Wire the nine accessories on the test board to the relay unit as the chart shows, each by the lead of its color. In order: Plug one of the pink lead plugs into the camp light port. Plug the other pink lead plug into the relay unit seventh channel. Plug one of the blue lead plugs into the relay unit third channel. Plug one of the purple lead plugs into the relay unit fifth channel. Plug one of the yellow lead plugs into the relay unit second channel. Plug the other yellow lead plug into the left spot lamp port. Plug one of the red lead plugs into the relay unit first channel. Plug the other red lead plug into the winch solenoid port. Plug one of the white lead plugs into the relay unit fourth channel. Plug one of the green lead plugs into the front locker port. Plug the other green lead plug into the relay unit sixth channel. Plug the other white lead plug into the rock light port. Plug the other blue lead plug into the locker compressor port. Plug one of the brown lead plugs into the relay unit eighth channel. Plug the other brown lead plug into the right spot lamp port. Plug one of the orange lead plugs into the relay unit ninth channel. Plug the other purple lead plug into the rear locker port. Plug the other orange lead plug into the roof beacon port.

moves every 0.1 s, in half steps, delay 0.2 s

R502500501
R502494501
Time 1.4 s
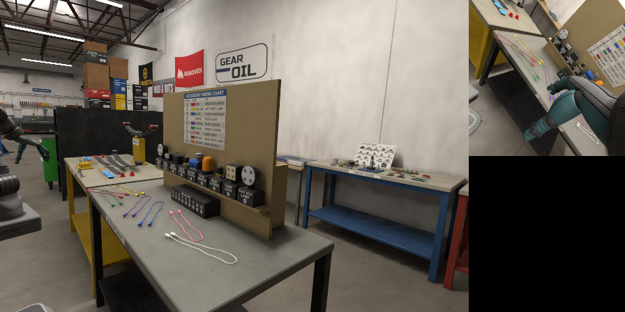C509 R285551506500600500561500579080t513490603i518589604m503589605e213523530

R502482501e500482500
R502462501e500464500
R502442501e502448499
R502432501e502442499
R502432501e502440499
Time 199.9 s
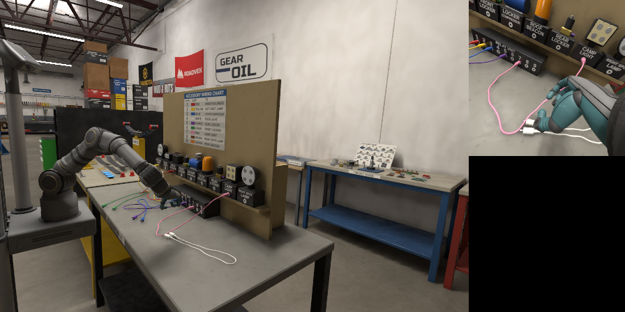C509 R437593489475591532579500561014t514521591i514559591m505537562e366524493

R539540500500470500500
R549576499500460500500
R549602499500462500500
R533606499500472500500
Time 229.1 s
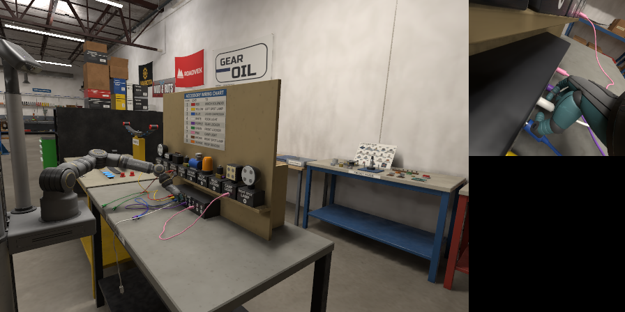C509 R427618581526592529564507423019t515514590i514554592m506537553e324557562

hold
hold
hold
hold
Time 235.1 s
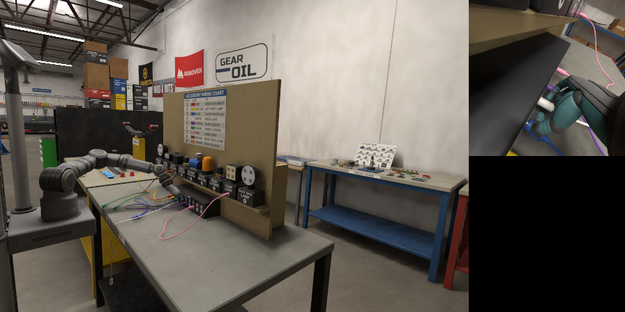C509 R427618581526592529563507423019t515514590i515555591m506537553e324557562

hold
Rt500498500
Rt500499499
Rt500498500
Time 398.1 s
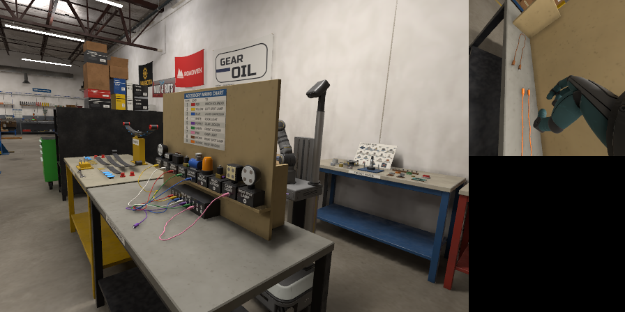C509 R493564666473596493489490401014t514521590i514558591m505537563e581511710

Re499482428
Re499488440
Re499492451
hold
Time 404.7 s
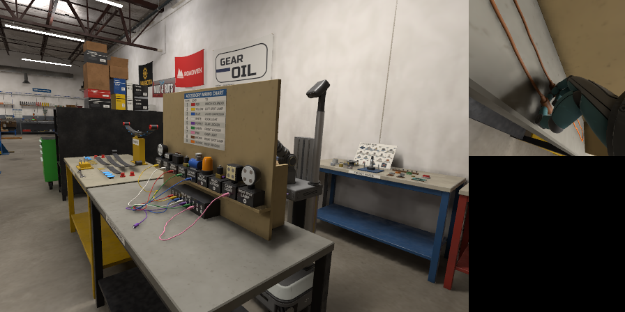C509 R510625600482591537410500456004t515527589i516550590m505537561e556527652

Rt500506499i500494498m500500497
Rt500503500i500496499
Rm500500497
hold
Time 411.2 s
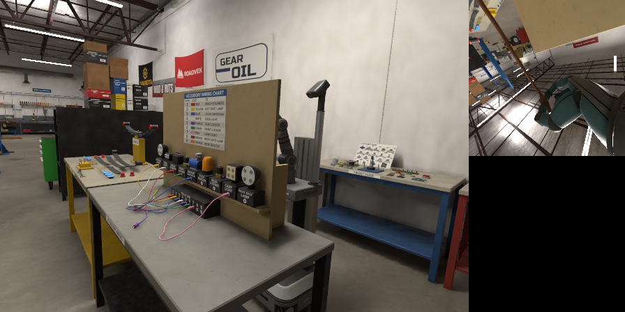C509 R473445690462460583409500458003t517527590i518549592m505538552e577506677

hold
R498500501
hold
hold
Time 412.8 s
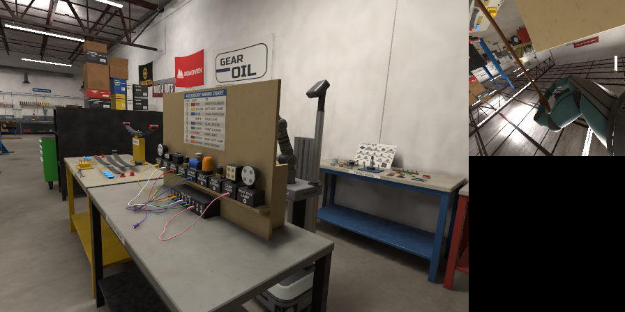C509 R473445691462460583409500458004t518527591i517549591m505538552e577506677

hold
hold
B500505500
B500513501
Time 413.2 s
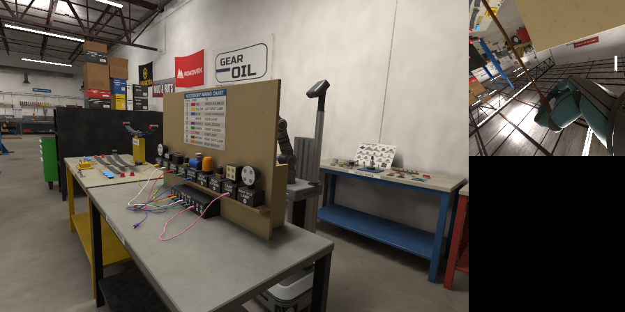C509 R473445691462460583409500458004t517526591i515549591m505538552e577506677

B501524501
B501534501
B501544501
B501552502
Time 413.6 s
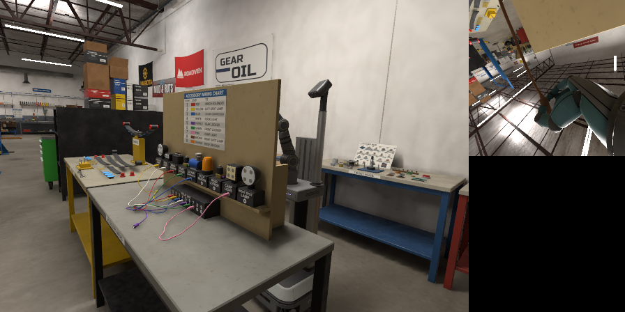C509 R476445686461460583409500458004t517526591i515549591m505538552e579506674

B502559503
B502565503
B502570503
B502573503
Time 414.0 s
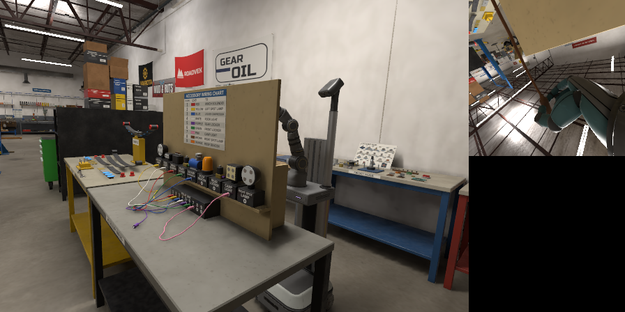C509 R489445667461460583410500457004t517526591i515549591m505538552e591506657

B502575503
Rt499506497 B502575503
B502573503
B502570503
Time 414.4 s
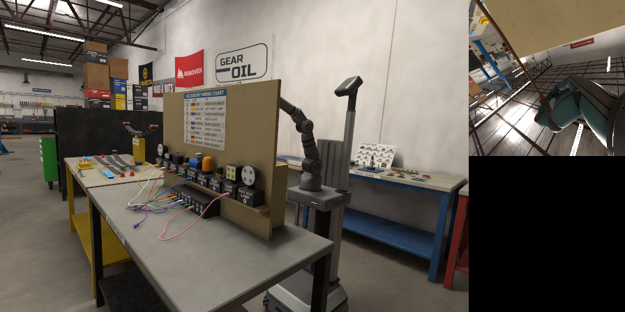C509 R509445639460460582410500456004t516526591i515549591m505538552e613506628

B502566502
B502561502
B502554502
B501545502
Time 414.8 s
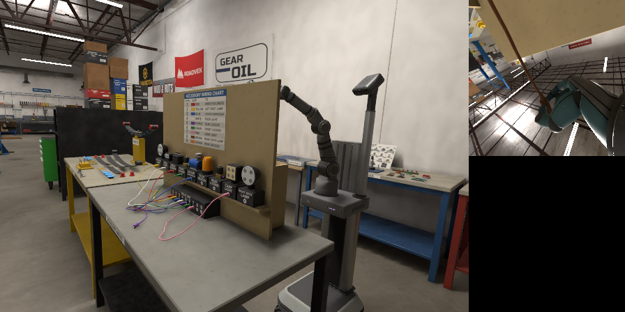C509 R523445619460460582410500456004t516527591i515549591m505538552e626506611

B501536502
B500526501
B500516501
B500507500
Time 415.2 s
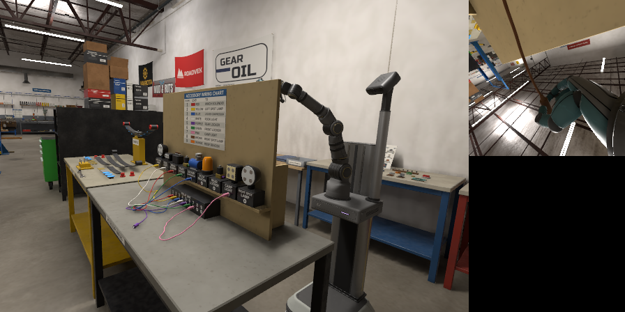C509 R535445603459460582410500455004t516527591i515549591m505538552e639506594

B500504498
B500506496
Rt499505498 B500510493
B501514490
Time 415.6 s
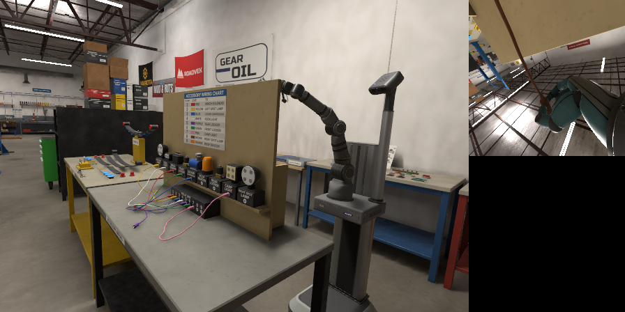C509 R535445603460460582410500456004t516527591i515549591m505538552e640506592

B501518487
B500522485
B500526482
B500530479
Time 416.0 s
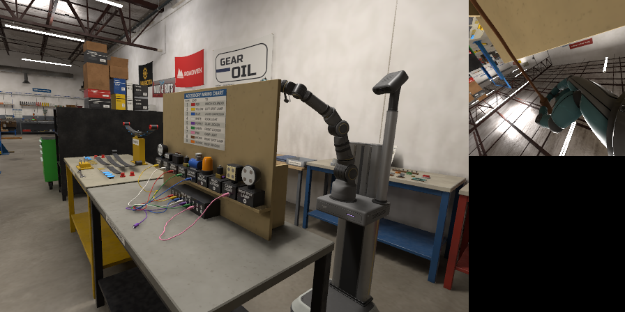C509 R540445601462460583409500459004t515526591i515549591m505538552e644506587

B501534477
B501538474
B501542471
B501545469
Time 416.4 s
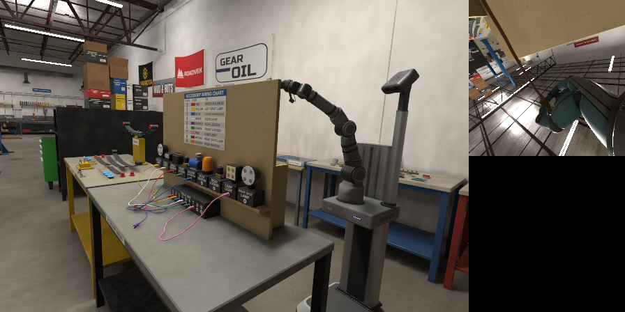C509 R547445600467460585407500464004t515526591i515549591m505538552e649506581

B502548467
B502551465
B502555462
B502558460
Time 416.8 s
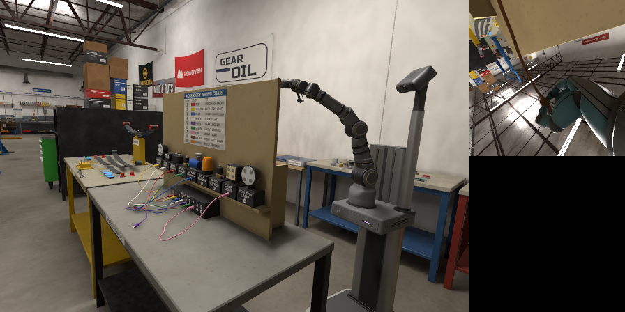C509 R557445596475460588404500472004t515526591i515549591m505538552e657506569

B502561458
B502563456
B503566455
B503569453
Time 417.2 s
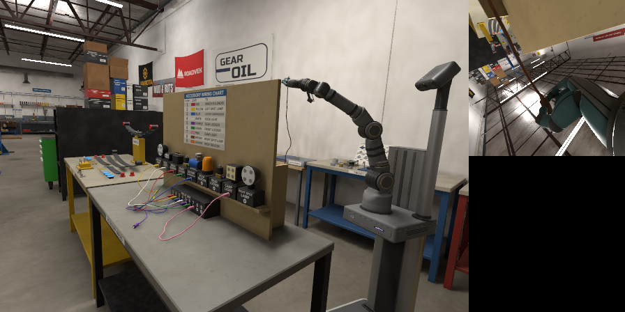C509 R570445590485460590401500483004t515526591i515549591m505538552e666506552

B503571451
B503573450
B504574449
B504576448
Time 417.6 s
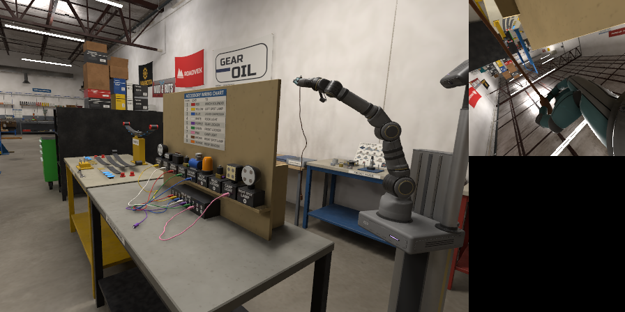C509 R585445580497460591400500496004t515526591i515549591m505538552e675506531

B504578446
B503579445
B504580445
B504581444
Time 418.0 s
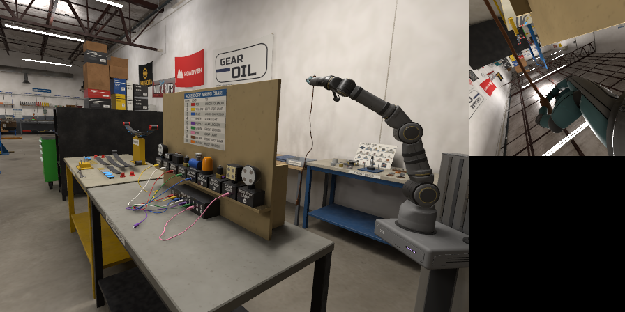C509 R599445568510460591401500511004t515526591i515549591m505538552e681506506

B504582443
B504582443
B504583443
B505583443
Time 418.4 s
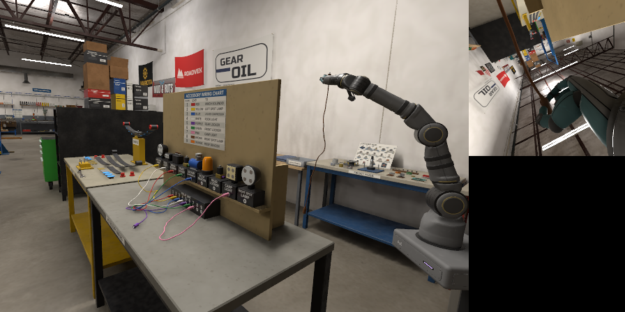C509 R613445553524460588404500527004t515526591i515549591m505538552e683506479

B505583443
B504582443
B504582444
B504581444
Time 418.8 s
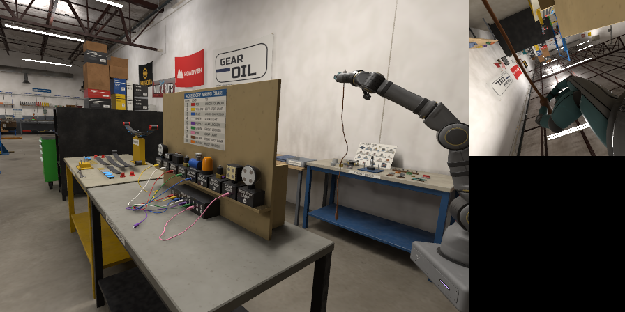C509 R624445533540460582410500543004t515526591i515549591m505538552e680506445

B504581445
B504579445
B504578446
B504576447
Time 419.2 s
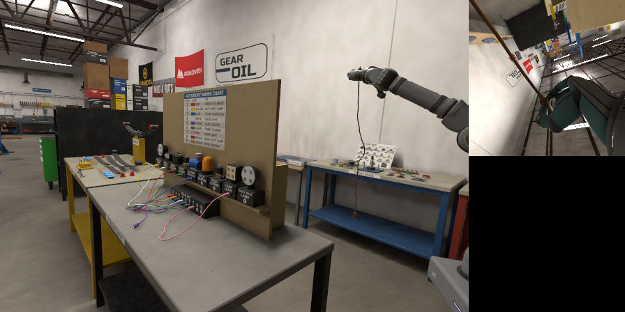C509 R631445517551460576417500555004t515526591i515549591m505538552e675506425

B503575449
B503573450
B503571451
B503569453
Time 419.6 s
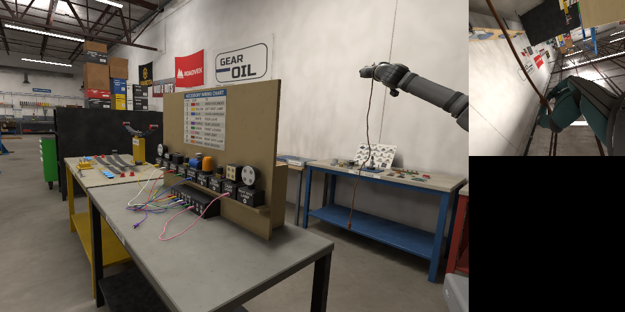C509 R635445498561460568426500567004t515526591i515549591m505538552e665506401

B503566454
B503564456
B502561458
B502558460
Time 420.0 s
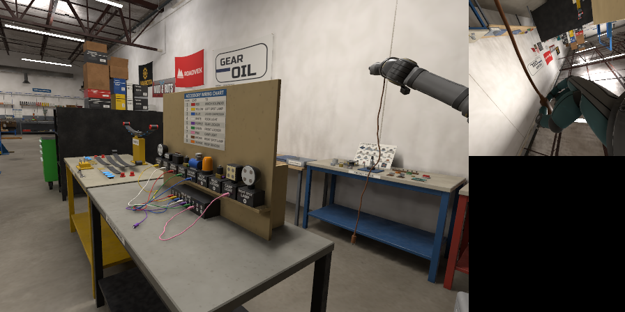C509 R637445482570460559435500576004t514526591i515549591m505538552e654506380

B502555462
B502552464
B501549467
B501545469
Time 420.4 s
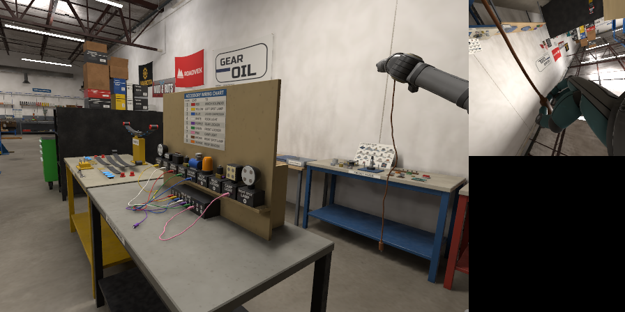C509 R637445468576460551444500583004t514526591i515549591m505538552e642506365

B501542471
B501538473
B501534476
B501530479
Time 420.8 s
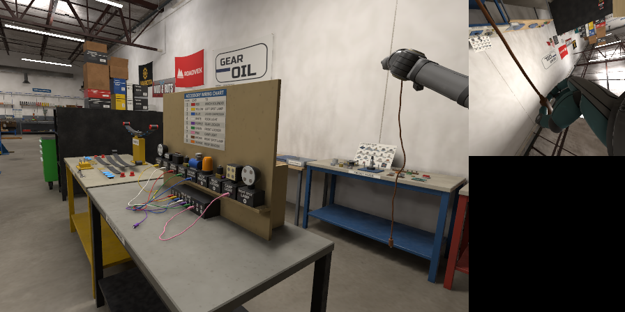C509 R635445457580460545451500587004t514526591i515549591m505538552e631506353

B501527482
B500523484
B500519487
B500515490
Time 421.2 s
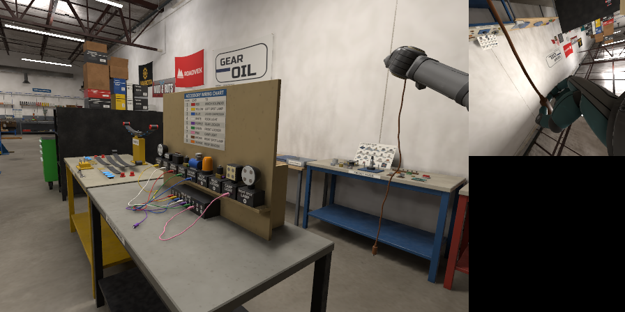C509 R634445450582460540456500590004t514526591i515549591m505538552e623506346

B500511493
B500507495
hold
B500502498
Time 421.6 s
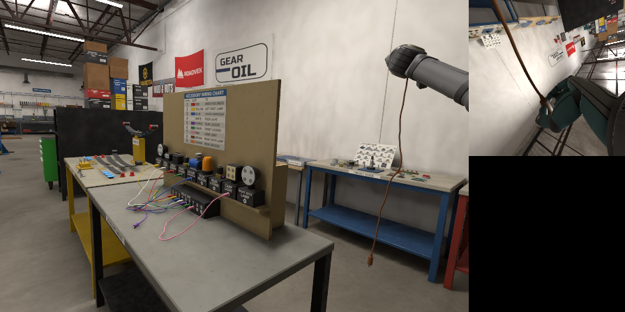C509 R633445446583460538459500591004t514526591i515549591m505538552e619506342

B500505497
B500510494
B500514490
B500518487
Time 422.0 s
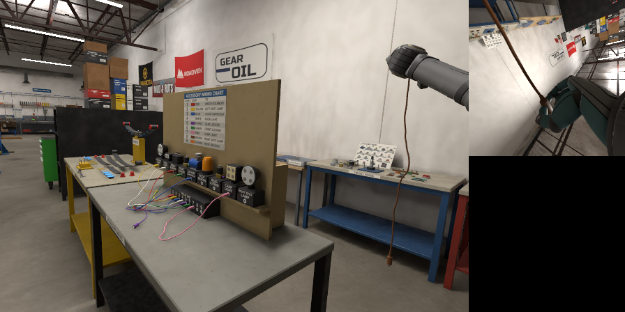C509 R633445445584460537460500591004t514526591i515549591m505538552e618506342

B500522485
B501527482
B501531479
B501534476
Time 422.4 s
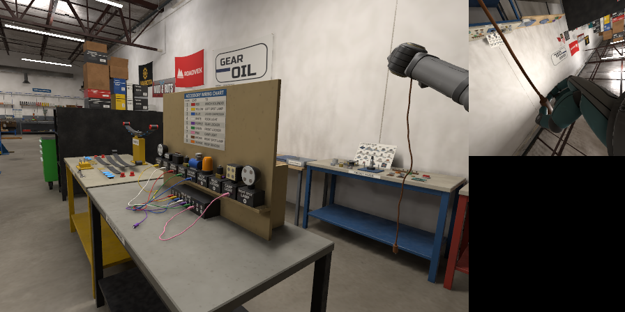C509 R632445441585460534463500593004t514526591i515549591m505538552e614506338

B501537474
B501541471
B501546469
B501549466
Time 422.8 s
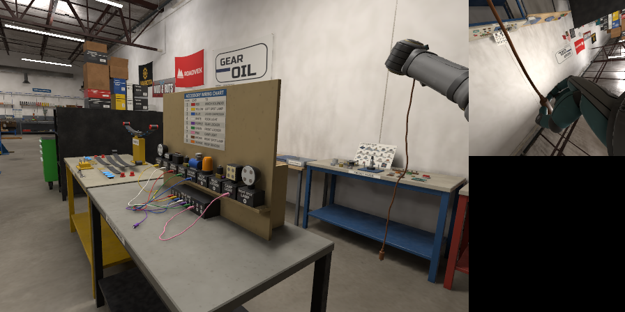C509 R629445433587460528469500595004t514526591i515549591m505538552e605506332

B502552464
B502555462
B502558460
B502561458
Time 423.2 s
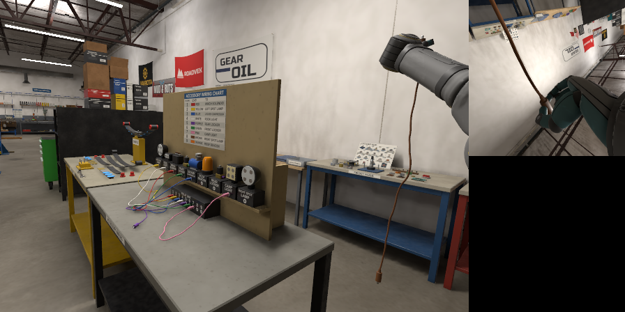C509 R624445421589460520479500598004t514526591i515549591m505538552e591506324

B503564455
B503567454
B503569452
B503571451
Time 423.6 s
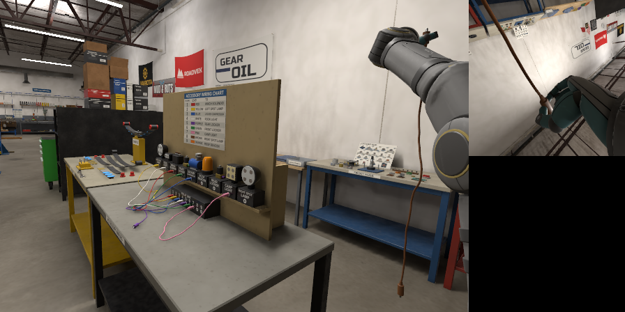C509 R617445408591460509491500600004t514526591i515549591m505538552e573506315

B503573449
B504575448
B504577447
B504578446
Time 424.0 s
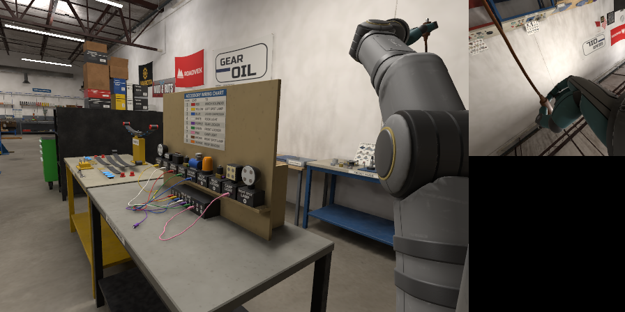C509 R605445392591460494506500600004t514526591i515549591m505538552e544506307

B504579445
B504580444
B504581443
B504582443
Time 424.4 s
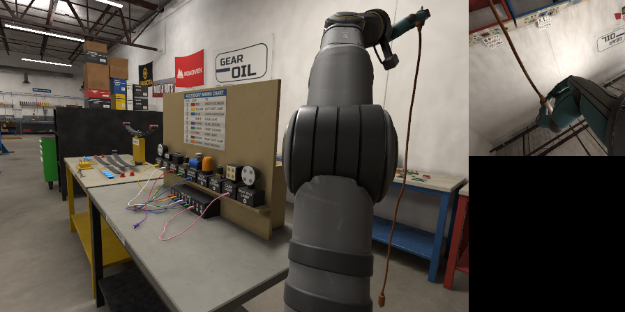C509 R593445380590460482519500598004t514526591i515549591m505538552e524506304

Rt499506497 B504583443
B504583443
B504583443
B505582443
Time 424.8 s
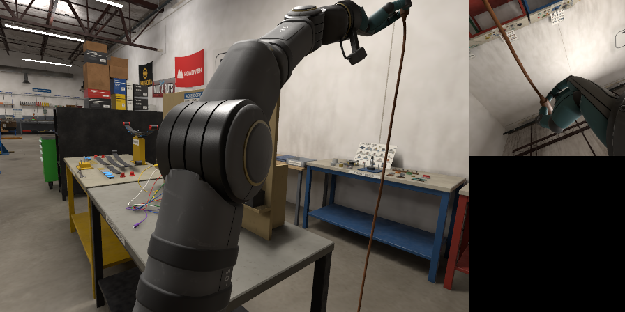C509 R576445368586460468535500594004t514526590i515549591m505538552e497506304

B505582443
B504582443
B504581444
B504580445
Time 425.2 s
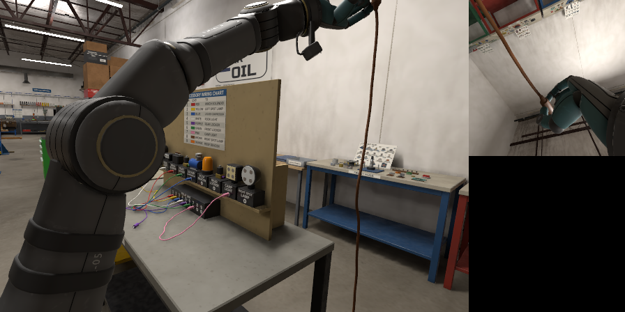C509 R558445359580460455549500587004t513527590i515549591m505538552e469506308

B504578445
B504577446
B504575448
B503574449
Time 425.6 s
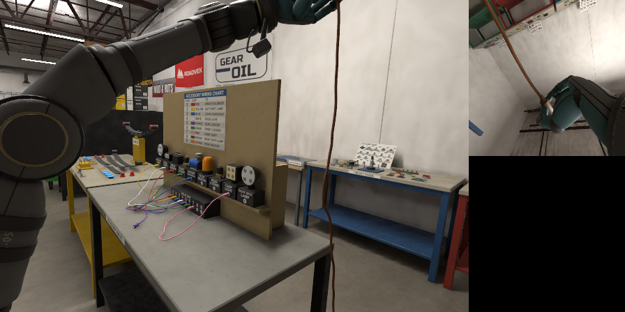C509 R537445352571460442564500577004t513527590i515549591m505538552e438506319

B503572450
B503570452
B503567454
B503564455
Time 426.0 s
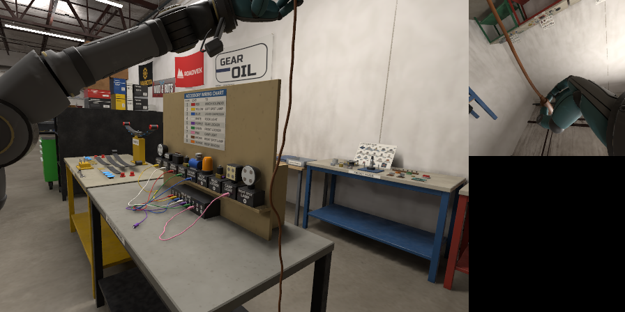C509 R521445350563460433573500569004t513527590i515549591m505538552e421506328

Rt501505498 B503562457
B502559459
B502556461
B502553463
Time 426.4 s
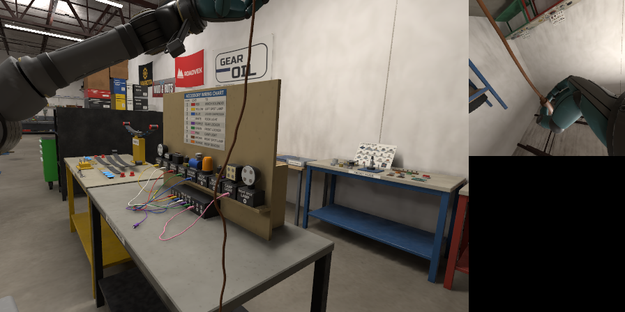C509 R506445349554460426581500559004t513527590i515549591m505538552e403506340

B502550465
B501546468
B501543471
B501539473
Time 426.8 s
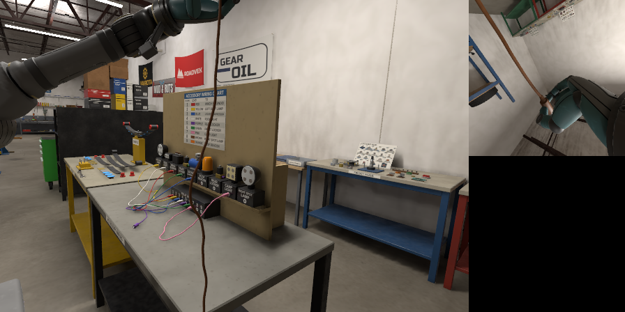C509 R493445351546460421586500551004t513527590i515549591m505538552e390506352

B501535475
B500531478
B500528481
B500524484
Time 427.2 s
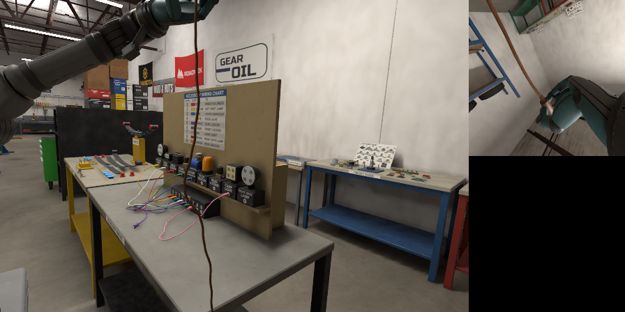C509 R484445352540460418590500544004t513527590i515549591m505538552e380506362

B501520486
B500515489
B500511492
B500507495
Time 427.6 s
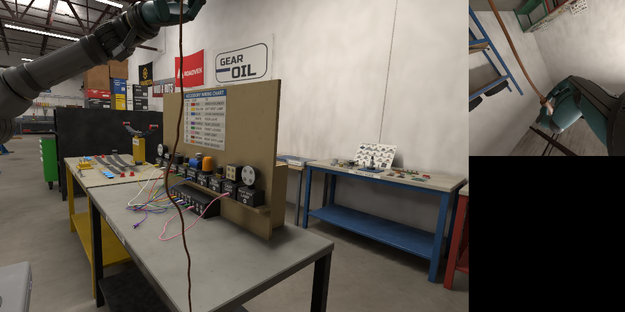C509 R478445354536460416592500540004t513527590i515549591m505538552e374506369

hold
B503506500
B508516500
B514528500
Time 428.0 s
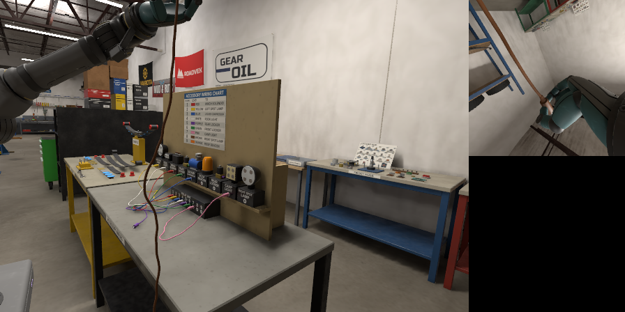C509 R477445354536460416592500539004t513527590i515549591m505538552e373506370

B520539500
B524548500
B528556500
B530560500
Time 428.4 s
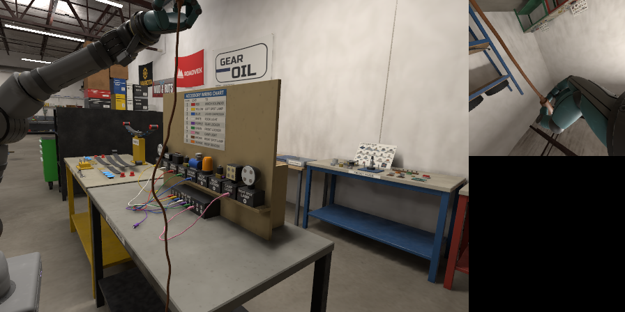C509 R475445366536460416592500539004t513527590i515549591m505538552e372506381

B532562500
B531561499
B529559499
B526553500
